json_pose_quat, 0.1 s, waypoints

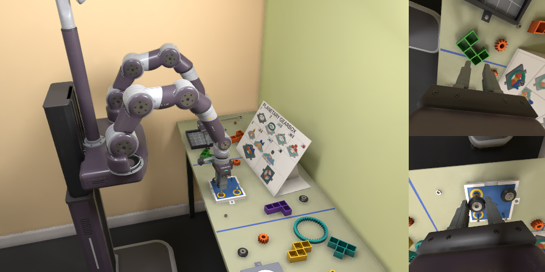R 444 -146 80, -1 0 -100, -10 99 0, 38. L 475 151 118, 14 -2 -99, 98 15 13, 29. Base. Camera 122 -1259 1040, 19 83 -52, 97 -23 -2
{"right": {"position": [0.444, -0.146, 0.080], "rotation": [0.006, 0.052, -0.999, 0.001], "gripper": 0.038}, "left": {"position": [0.475, 0.151, 0.118], "rotation": [0.059, 0.649, 0.758, 0.037], "gripper": 0.029}, "base": [0.000, 0.000, 0.000]}

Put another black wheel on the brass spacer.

{"right": {"position": [0.444, -0.146, 0.076], "rotation": [0.001, 0.054, -0.999, -0.002], "gripper": 0.036}, "left": {"position": [0.488, 0.251, 0.118], "rotation": [0.091, 0.377, 0.920, 0.053]}}
